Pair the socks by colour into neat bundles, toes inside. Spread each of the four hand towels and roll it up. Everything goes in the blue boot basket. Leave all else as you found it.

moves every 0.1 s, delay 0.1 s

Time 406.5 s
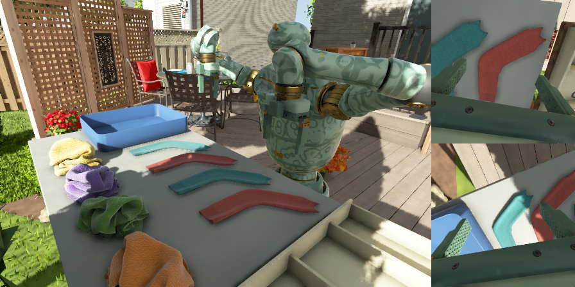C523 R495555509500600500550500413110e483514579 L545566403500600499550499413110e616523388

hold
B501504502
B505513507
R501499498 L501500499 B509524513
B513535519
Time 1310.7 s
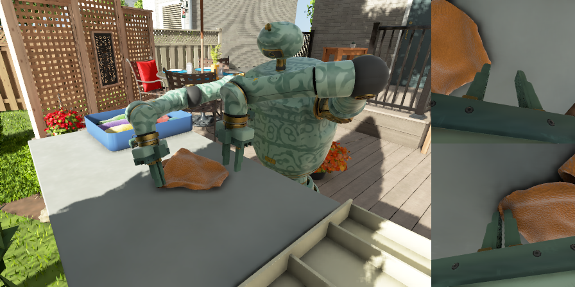C523 R460604412524594476544512589008e477553491 L512588411496600497562500422040e581519386

R501500500500500500495
hold
hold
hold
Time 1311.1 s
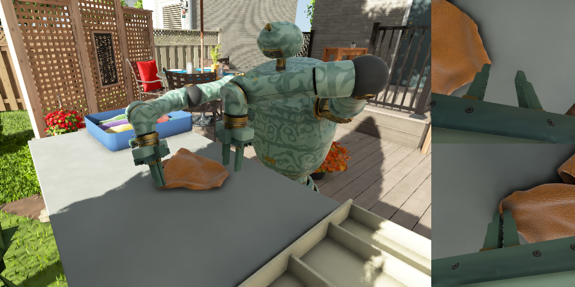C523 R460604412524594476544512589004e477553491 L512588411496600497562500422040e581519386

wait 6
R501495502499500501500 L504494497502506501500
R502489503498500502500 L507489495503512502500
R503485502 L508487494503514503500
R503484502498499501500 L508487494503515502500
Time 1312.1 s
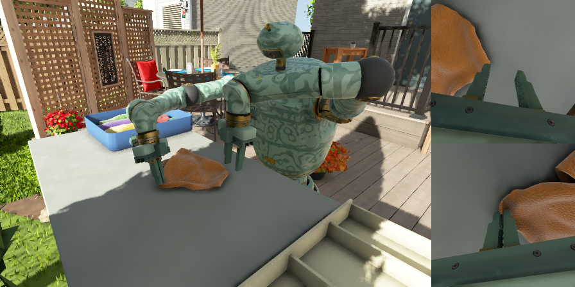C523 R461601412522594474544514589004e473551495 L514585409494600501553504415040e587520384

R503484502498499502500 L508488493504514502500
R502484502498500502500 L507488493504514502500
R503483502498500501500 L508487494504514502500
R503482502498500501500 L508487494503514503500
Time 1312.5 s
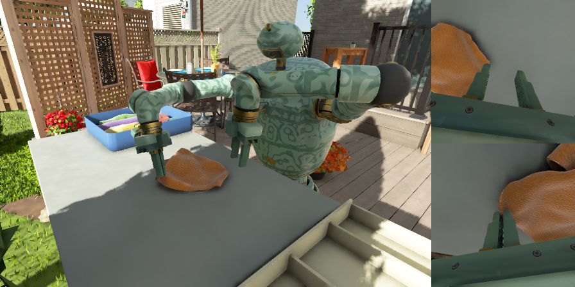C523 R462594413520594471544518588004e470548499 L517580406492599508532510406040e593523381

R503474505497502502500 L507487494500514506500
R505466508497503502500 L506487496498514509500
R506461510496503501500 L506487497497514511500
R506461510496503501500 L506487496497513511500
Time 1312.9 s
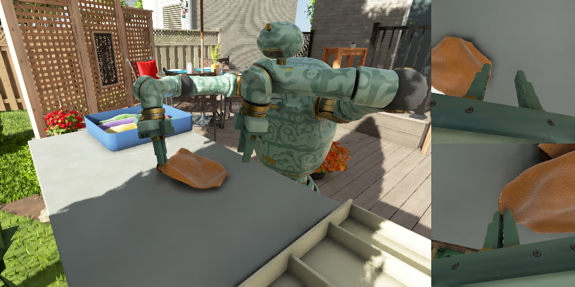C523 R463582416517593467546523586004e466541506 L520574404483598510510512401040e601526379

R505461510496503501500 L506487495497513511500
R505461510496503501500 L505486495497514512500
R506461510497503501500 L505486496497514512500
R506461510497503501500 L506486497498513511500
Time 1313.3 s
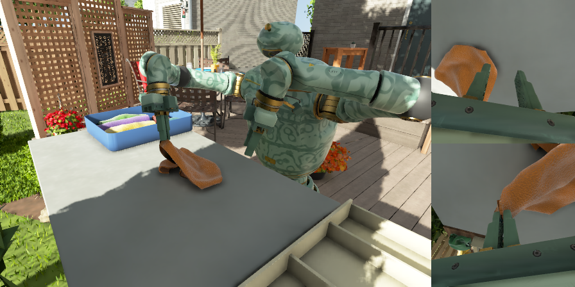C523 R466565420513591460550529582004e464533512 L522568401468594511487507401040e611530377

R505461510496503501500 L506486497498513511500
R506461510496504501500 L505486497498514511500
R506461510496504501500 L502486499501513511500
R507460510496503501500 L499486502504512510500
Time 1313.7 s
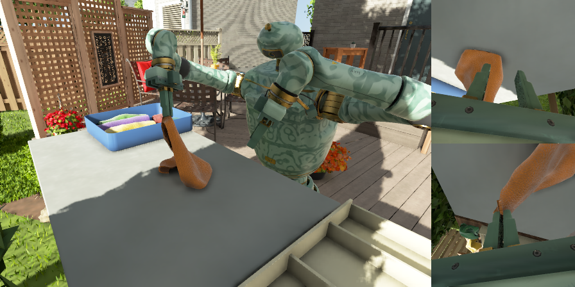C523 R468548424509589455553534577004e464525517 L524562400456588517466501406040e618535377

R507461510496503501500 L497486504505511509500
R507461510496503501500 L497486505506511509500
R507461510496503501500 L497486504506512510500
R507461509495503501500 L498486504506512510500
